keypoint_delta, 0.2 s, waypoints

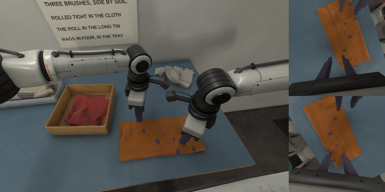R 149 455 194, 0 100 1, 47 -1 88, 42. L -16 459 286, 0 100 -3, -14 -3 -99, 41. Base. Head -10 50. Camera 519, 0 76 64, 100 0 0

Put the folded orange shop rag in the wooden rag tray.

R487501488489501510509500497 L511502506485498495518502485 B500500500 E499500
